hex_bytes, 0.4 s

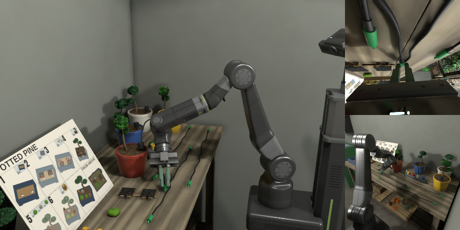R -36 667 1178, 6 71 -71, 100 0 8, 12. Base. Camera 692, 0 32 95, 100 1 0

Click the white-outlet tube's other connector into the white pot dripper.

6D99888A072D803731FF6800800800
